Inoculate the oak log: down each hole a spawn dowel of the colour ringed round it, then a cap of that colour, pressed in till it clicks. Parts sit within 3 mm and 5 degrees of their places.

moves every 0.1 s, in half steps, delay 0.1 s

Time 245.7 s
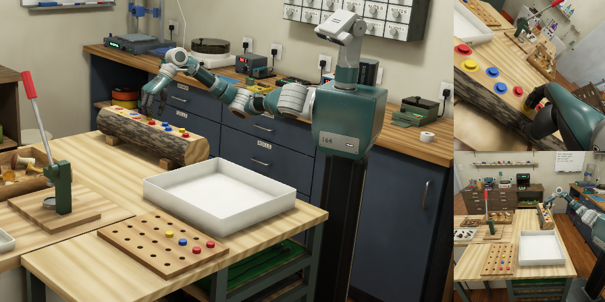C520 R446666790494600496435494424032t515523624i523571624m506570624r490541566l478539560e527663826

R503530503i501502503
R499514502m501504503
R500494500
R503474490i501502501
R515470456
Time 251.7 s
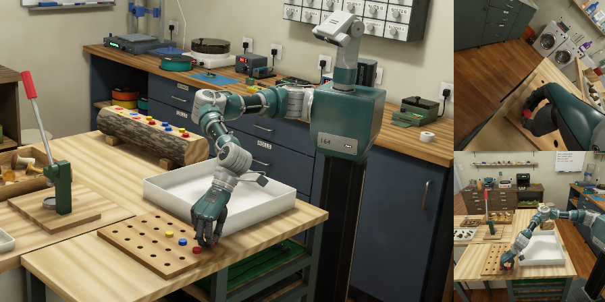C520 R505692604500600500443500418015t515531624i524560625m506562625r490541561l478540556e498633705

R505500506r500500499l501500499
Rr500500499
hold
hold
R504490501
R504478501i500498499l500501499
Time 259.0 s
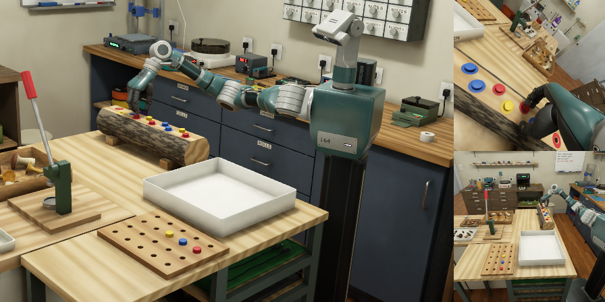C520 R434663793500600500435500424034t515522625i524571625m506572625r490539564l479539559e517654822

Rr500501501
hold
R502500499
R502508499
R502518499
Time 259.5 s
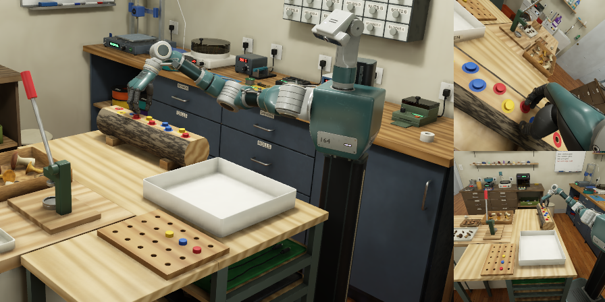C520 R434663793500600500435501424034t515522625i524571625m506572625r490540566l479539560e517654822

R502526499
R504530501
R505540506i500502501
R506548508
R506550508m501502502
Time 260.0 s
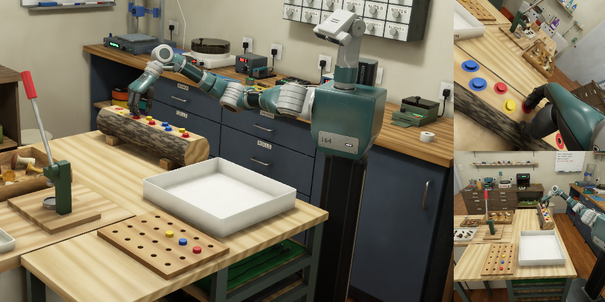C520 R434665793497600498435497424032t515522625i523569624m505570624r490540566l479539560e519656823

Ri501503502
Rm502503503
Ri502504502
R504546507i502505503m502504504
R503530505m502505504
R501512502i502506503
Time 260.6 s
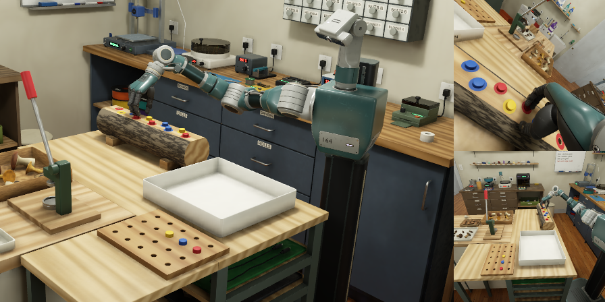C520 R434666793495600496435494424032t515522625i523569624m506569624r490540566l479539560e519657823

R500492500m501505503
R503476490
R513470454i501504501
R529472413i499498499m499499499e492498493
R539484388502498501500i499497498m499497498e490506491
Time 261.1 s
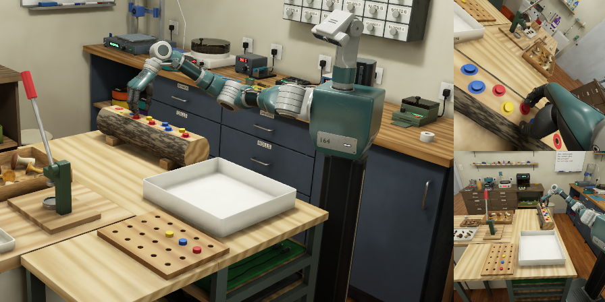C520 R434662791500600500435500424038t515522625i525575627m508575627r490540566l479539560e517654822

R536494383e485504487
R534498383i499499499
R534500383
R536504383
R535506385500498500500
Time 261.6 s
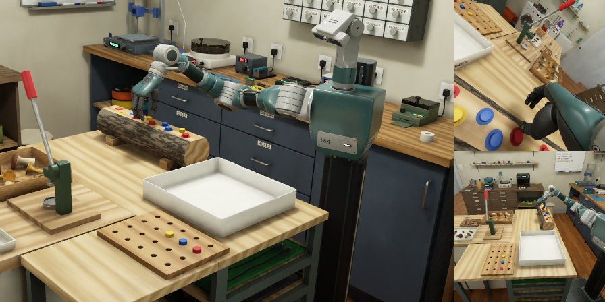C520 R443660762500600501436500423035t515522625i524572625m507572625r490540566l479539560e514654820

R535508385e468486474
R535508385e463484469
R535510385e462478466
R535512385498498499500e459470461
R535512385e457470454
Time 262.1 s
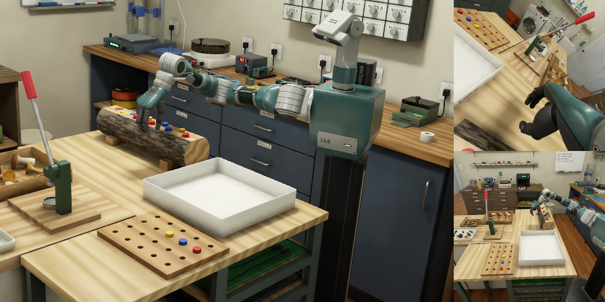C520 R451662732500600501436501423035t515522625i523572625m507572625r490540566l479539560e505649813

R535514385e456470450
R535514385499498502500
R537516386
R537516388
R537516388
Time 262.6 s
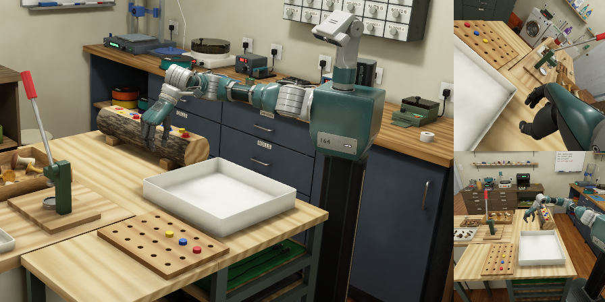C520 R459666703500600501438501422035t515522625i523572625m507572625r490540566l479539560e493640798

R535518387
R535518387e469468406
R536518390498498501500e475466405
R536518390e481470401
R536520390e486482398
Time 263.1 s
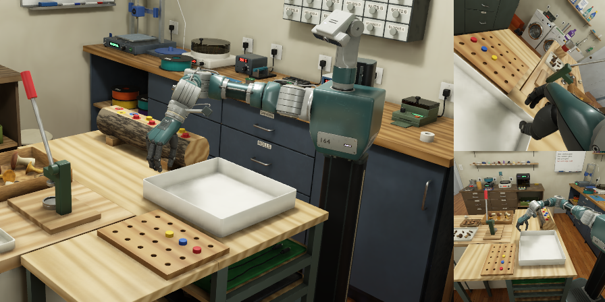C520 R467670673500600501438501421035t515522625i523572625m507572625r490540566l479539560e484632775

R536522390500498500500e492488391
R536522390e499492387
R536524390e507490390
R536524390
R536524390
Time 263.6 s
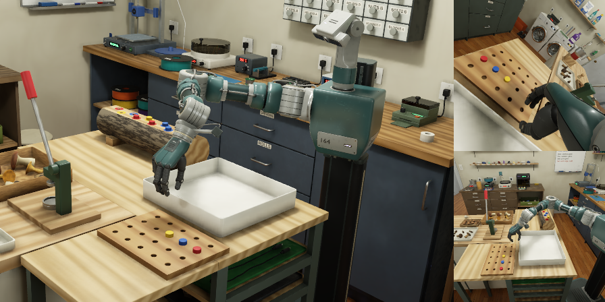C520 R476676644501600501439501421035t515522625i523572625m507572625r490540566l479539560e482627746

R536526390498498501500
R536528392
R533528399
R531528409
R522524431499498502500e539510430
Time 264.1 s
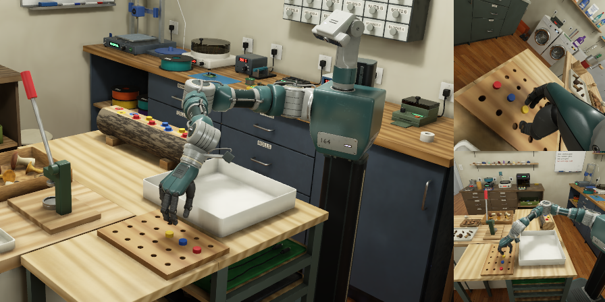C520 R484683616501600501440501420035t515522625i523572625m507572625r490540566l479539560e490630719

R515520454e528510452
R508508479
hold
hold
hold
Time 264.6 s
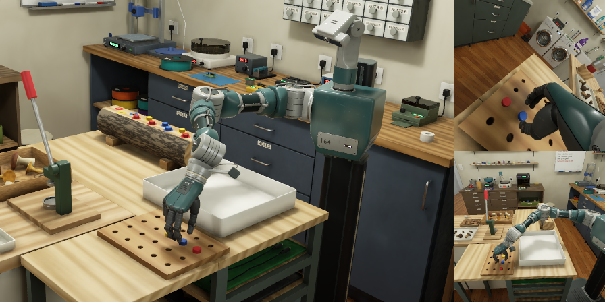C520 R487688605500600501441501420035t515522625i523572625m507572625r490540566l479539560e496632708

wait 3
R503500503
hold
R503498503
hold
hold
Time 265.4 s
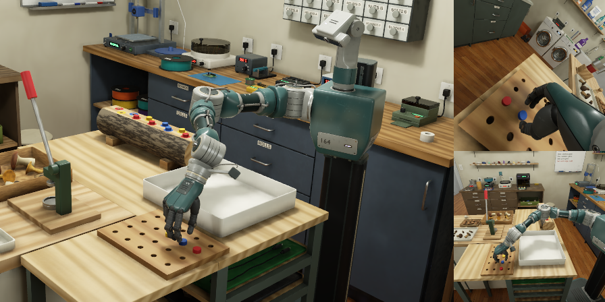C520 R487688605500600501441500420035t515522625i523572625m507572625r490540566l479539560e496632708

R505508504t500501499
R507518504t500506499i500498500m500497499r500500499l500500499
R505524504t500502500i500499500m500497500r500500501l501500500
R504518501t500507500i500493500m500492500
R502510501t500508500i500489500m500490500r500500501
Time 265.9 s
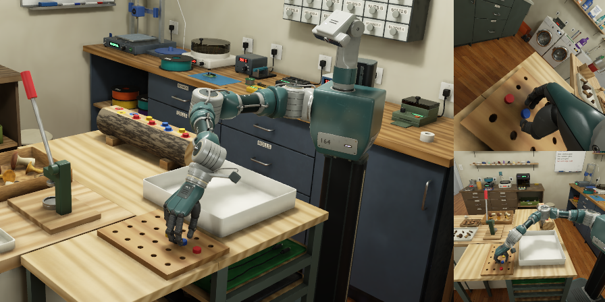C520 R487691606500600501441501420029t515525624i523571625m507569625r490540566l479539559e495633708

Rt500503499i500498500m500499499r500500499l500500499
R503500503t500499500i500499500m500499500r499500500l499500500
Ri500497500
Rt500502500i500497500m500497500r499500500
Rt500507499i500495499m499496499r500500497l501500497
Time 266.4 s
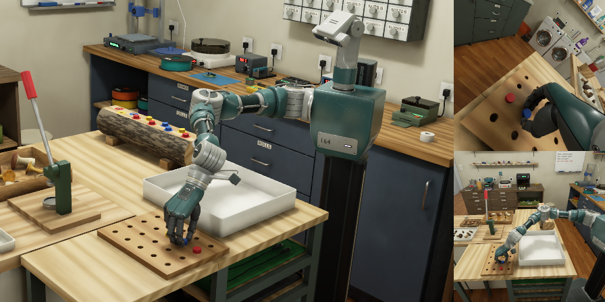C520 R487692606500600500441500420020t515528624i524563625m507564625r490540566l478539560e495634708

Rm499496499
Rm500496499r501500497
R504498501i500498500r500500497l501501497
R504490501t500505499m500496499
R504478501i499497500r500500497
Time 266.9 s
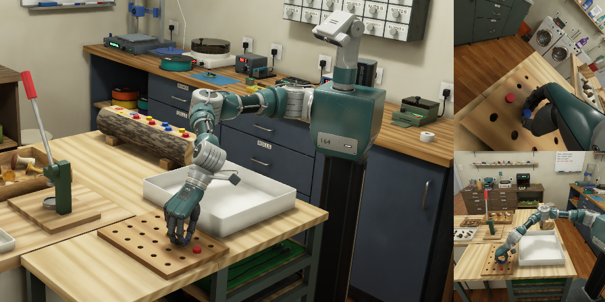C520 R487692606500600501441500420015t515532624i524561625m507562625r490540562l479540556e495634708

R502460501i499497499m500495498r500501497l500500498
R500450506
R489448537e481472536
R479454573500502500500t500507499m500496499r500501499l500501499
R469460599
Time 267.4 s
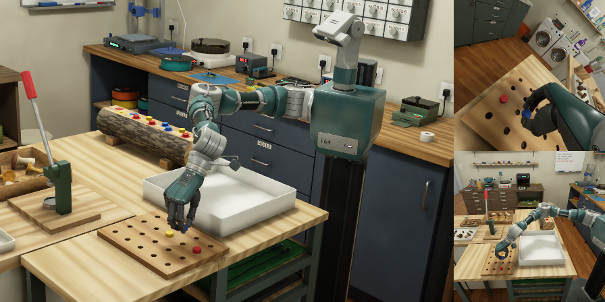C520 R486682610500600501441500420014t515531624i523560625m507562625r490541559l479540553e494630711

R466468609500502500500
R466474609500502500500t500507498r500501499
R468476610
R468478610502502499500e479498608
R466476611
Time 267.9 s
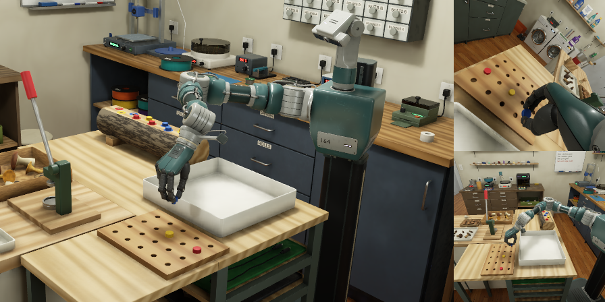C520 R477675638499600500439499421014t515532624i523560625m507562626r490542558l478541553e484627738

R466478611502504499500
R466480611
R468480611500502500500
R468480611500502500500
R468480611
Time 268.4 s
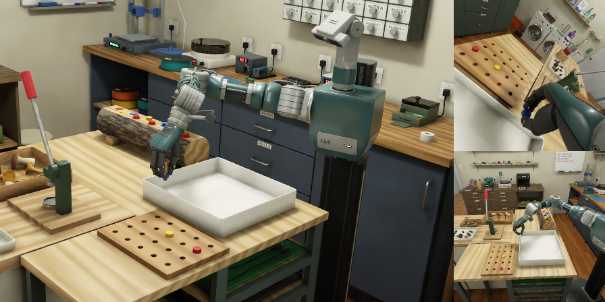C520 R468670666500600500437500422014t515532624i523560625m507562626r490542557l478541553e482630766

R466484611
R466484611502502501500
R466482611
R468482611500502500500
R466484611501502498500
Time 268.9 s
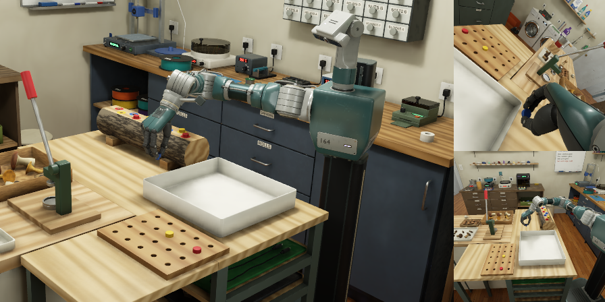C520 R459666695499600500436500423014t515532624i523560625m507562626r490542557l478541553e489637790

R466484611
R466484611500502500500e543534560
R468486611500504500500e543536554
R468486611e542534548
R465486613502502501500e537530538
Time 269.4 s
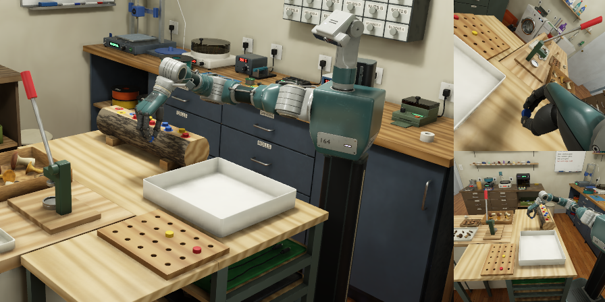C520 R450663724500600500434500425014t515532624i523560625m507562626r490542557l478541553e500646808

R466486611502502501500
R466490611
R466490611500502500500
R466490611500502500500
R466490611e519512514
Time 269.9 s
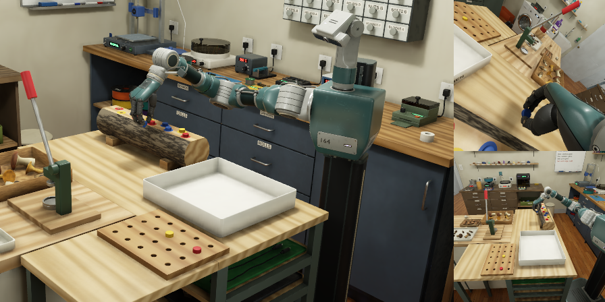C520 R441660753500600500433500426014t515532624i523560625m507562626r490542557l478541553e509652817

R466492611502502501500e510508507
R466494611502504501500e507506504
R466496611
R466498609
R469504601500502500500
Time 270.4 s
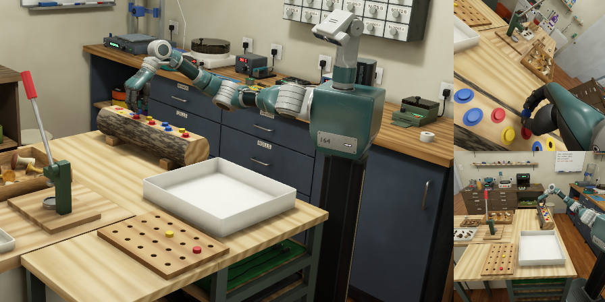C520 R432659782500600500431500427014t515532624i523560625m507562626r490542557l478541553e513654819

R471508592i500498500m499495498
R479514567502502501500
R488518542502502501500
R495514517
hold
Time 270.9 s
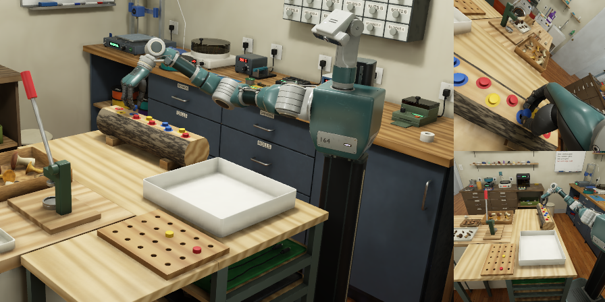C520 R426662800500600500430500428014t516532624i524560625m506562625r490542557l478541553e513651819

hold
R502498499
R502500499
R501504498
R499510496
R499514496
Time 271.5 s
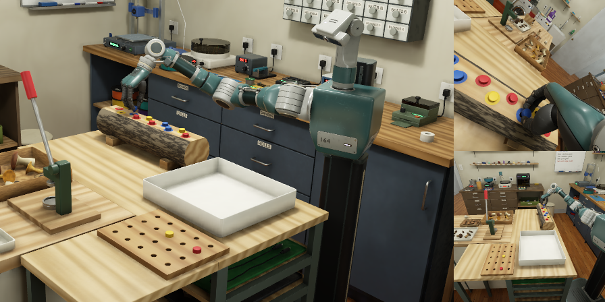C520 R426663801500600500430500428014t516532624i524560625m506562625r490542557l478541553e513652820

R501516496t500505499m500496499
R502516499t500502500i500499500m500499500
R502514499t500499500i500501500m500501500
Rt500499500i500502500
Rt500498500i500503500m500502500
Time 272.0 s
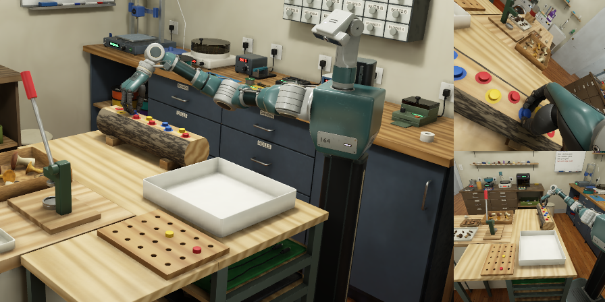C520 R426667800500600500430500428015t515531625i524561626m506562626r490542557l478541553e514653820

Rt500498500i500503500m500503500
R502496499t500494500i500506500m500506500r500500501l500500501
R503484497t500493500i500508500m500507500r500500502
R504472499r500497504l501497503
R514474510r500498506l501498504e495498496
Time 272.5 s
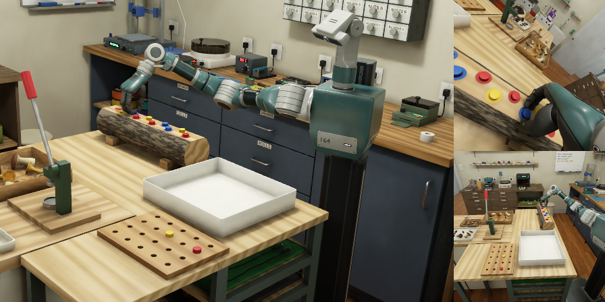C520 R426666800500600500430500428027t515526625i524567626m506568626r490542558l478541553e514653820

R525484522
R525494522l500500502
R517500513r500500502l500500502
R507502504r500500502
Rl500500502
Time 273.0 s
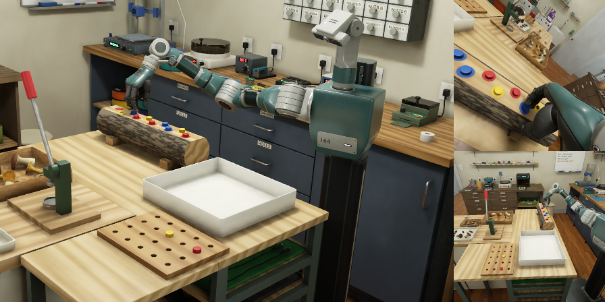C520 R430663804500600500430500428033t515523625i524571626m506571626r490540564l479539558e516654821

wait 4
R501500496
hold
R501498496
R501498496
hold
hold
R502508499
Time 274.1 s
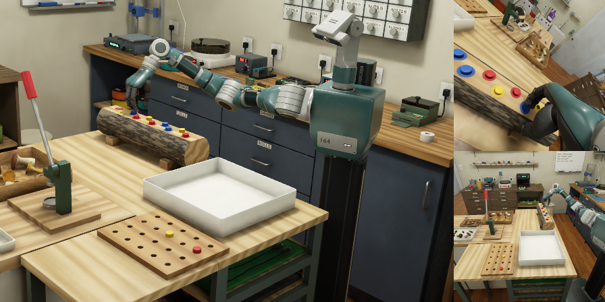C520 R430663804500600500430500428033t515523625i524571626m506571626r490540566l479539559e516654821

R504518499
R504526501
R506530502
R507540506
R508550509m501502501
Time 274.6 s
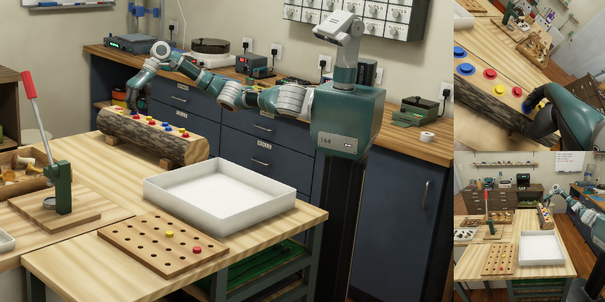C520 R430665804498600499430498428032t515523625i523570625m506570625r490540566l479539559e517655822

R506550508i501502501m501503501
hold
Ri502502502m502504502
Rm502505503
R505544510i503503503
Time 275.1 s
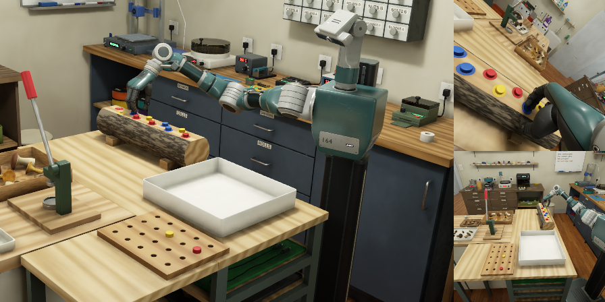C520 R430666804495600497430494428032t515523625i523570624m506569623r490540566l479539559e518657822

R504530507m501506504
R501512504
R500492500i503503502
R503474490m500505503
R513468454m499504502
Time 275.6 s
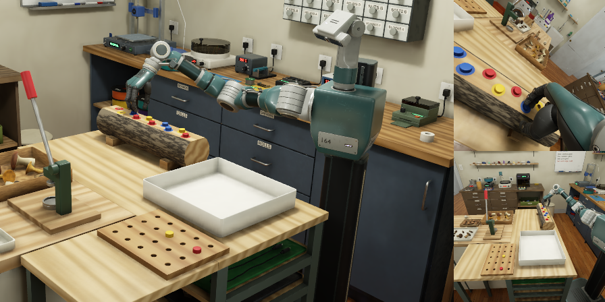C520 R430665805499600499430498428035t515523625i525572627m508573627r490540566l479539559e517655822

R527472412i498499499m499499499e495504494
R535484387i498498499m499497498e497510495
R534494383500498500500i498498499m500497498e495508494
R532500382m500498499e490506491
R532502382500498500500
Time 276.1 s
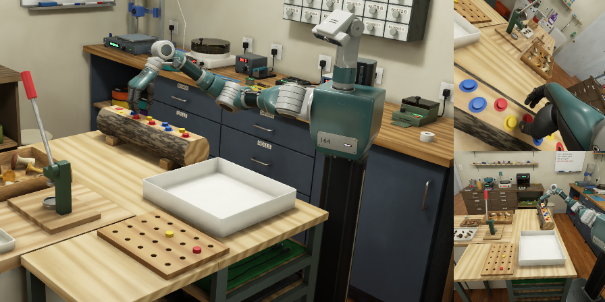C520 R436660782500600501431500428034t515523625i524572626m507572626r490540566l479539559e516655821

R532502382500498500500
R532506382
R531508384498498499500
R531508384e471490477
R531510384500498500500
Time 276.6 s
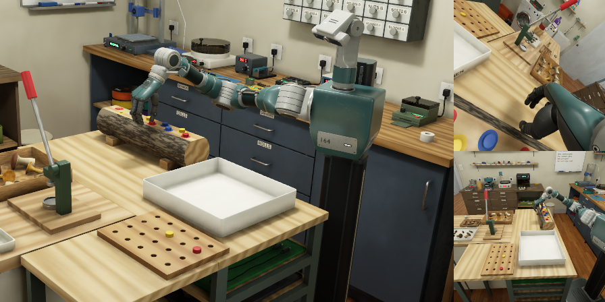C520 R443661752500600501432500427034t515523625i524571626m507572626r490540566l479539559e512653818

R531512384
R531514384500498500500
R533514385
R533514385
R533514387498498501500
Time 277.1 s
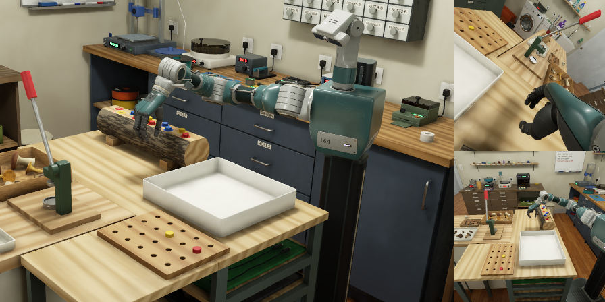C520 R451664722500600501433501426034t515523625i524571626m507572626r490540566l479539559e502647809

R531516386
R533518387500498500500
R531518386500498500500
R533518387
R533520387499498502500
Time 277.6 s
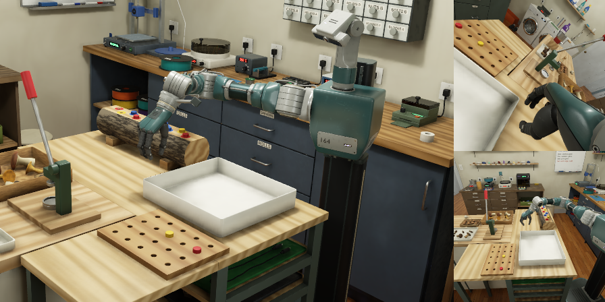C520 R458669692500600501434501425034t515523625i524571626m507572626r490540566l479539559e490638792

R533520387e471466404
R533520387498498501500
R532518389498498501500
R534524391
R532522389
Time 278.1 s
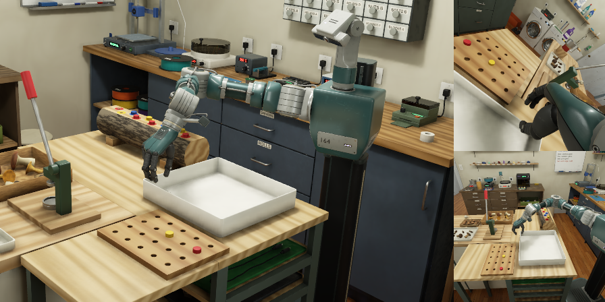C520 R466674663500600501435501424034t515523625i524571626m507572626r490540566l479539559e483630767

R532524389499498502500
R532524389e510490386
R532526389498498499500e517494390
R532526390498498499500
R529530398
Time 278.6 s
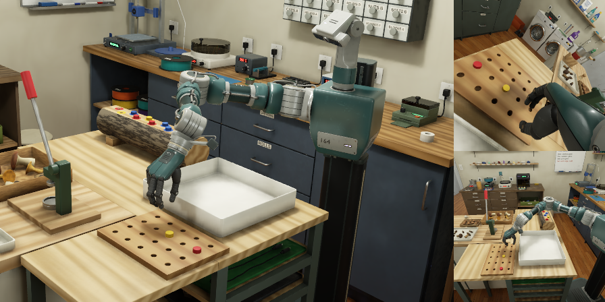C520 R473681634501600501437501423034t515523625i524571626m507572626r490540566l479539559e484627739

R527528408499498502500
R522524431
R515520454498498501500
R508510479
R504504495
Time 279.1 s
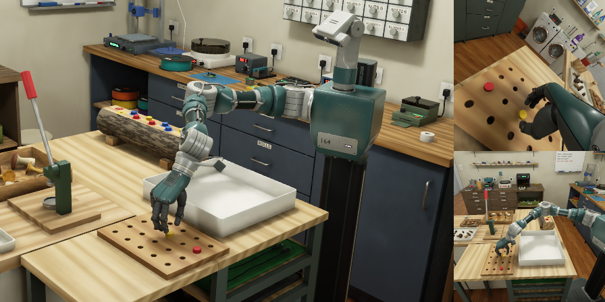C520 R478688615500600501438501422034t515523625i524571626m507572626r490540566l479539559e490630718

hold
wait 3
R503498503
hold
R503498503
hold
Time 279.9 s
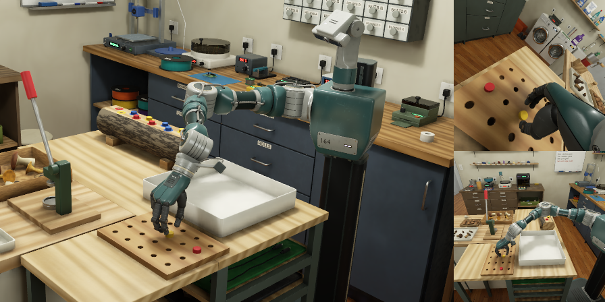C520 R478688615500600500438500422034t515523625i524571626m507572626r490540566l479539559e490631717

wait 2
R503508503t500503499i500498499m500498499
R503518503t500507499i500496499m500496499r500501498l500501498
R503522503t500505500i500495500m500495500r499500500l501500500
R502518501t500509500i500490500m500490500
R504512501t500501500i500500501m500499500r500500501l500500501e502502492
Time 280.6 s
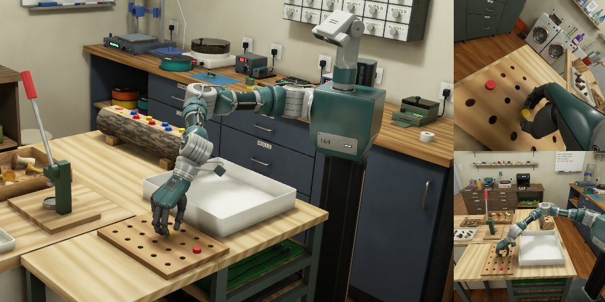C520 R478691615500600500438500422025t515527624i524568625m507568625r490540565l479539558e490632717

Rt500507498i499498499m500497499r500501498l500501498
Rt500498500i500497500m499500500r501500500l500500501
Rt500501500i500498500m500498500l501500500
R501500502t500504499i500496499m500496499r500500499l500500499
Rr500500497l501500497
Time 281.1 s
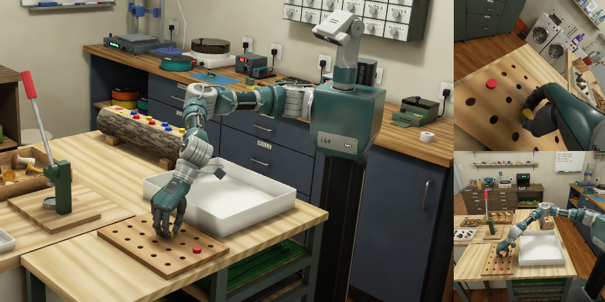C520 R478692615500600500438500422018t515530624i524563625m506564625r490540565l479539559e490632717

hold
Ri500499500m500497499r500500497l501500498
R502498501r500500497l500500498
R502490501l500500498
R502478501r500500497l500500498
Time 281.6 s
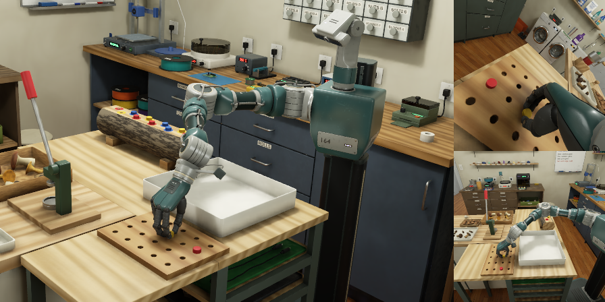C520 R478692615500600500438500422015t516532623i524561624m507563625r491540561l479539556e490632717

R504462501
R502452507
R491452537500502500500r499501499l500501499
R477462572
R467470599500504500500e468486591
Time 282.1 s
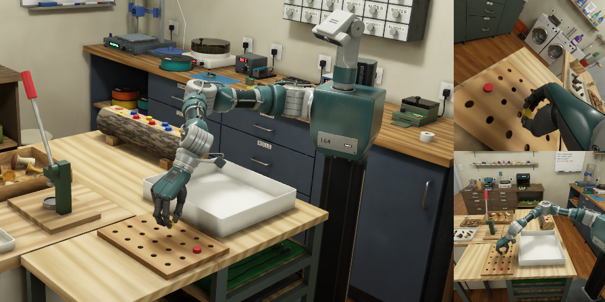C520 R477684617500600500438500422015t516532623i524561625m507563625r491540559l479540553e489629720

R465476606500504500500r500501499l500501499
R468478605500504500500
R466480605502504501500
R465480606502504499500
R465480606501504498500
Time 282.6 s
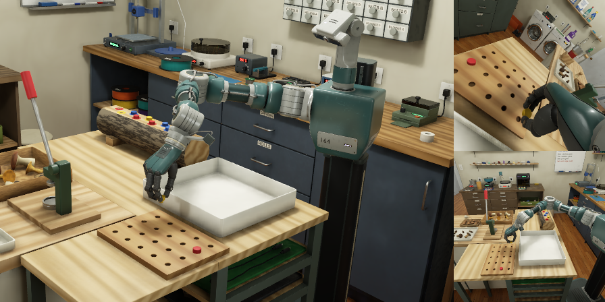C520 R468678644500600500435500424015t516532623i524561625m507563625r490541558l478541552e482627746

R467480607500504500500
R467482607
R467482607502504501500
R465482606
R465482606501504498500
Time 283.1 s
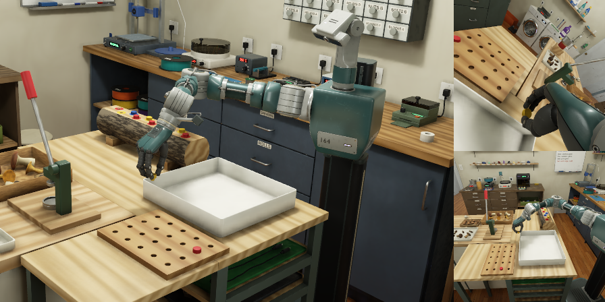C520 R459673671500600500432500426015t516532623i524561625m507563625r490541557l478541552e483632772

R465482606501504498500
R467484607500504500500
R468484605502504501500
R465484606502504501500e536532569
R465484606500504500500e537534561
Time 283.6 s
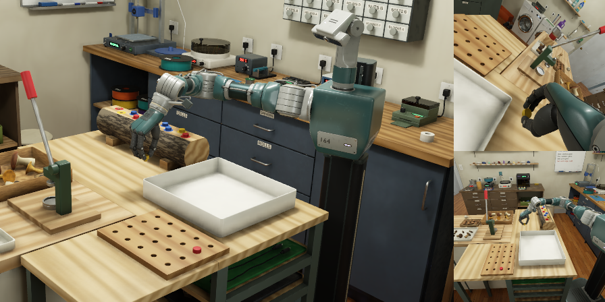C520 R450670699500600500430500429015t516532623i524561625m507563625r490541557l478541552e491638794

R465484606500504500500e536538554
R465484606500504500500e536532548
R467486607
R467486607502504501500
R465486606502504501500
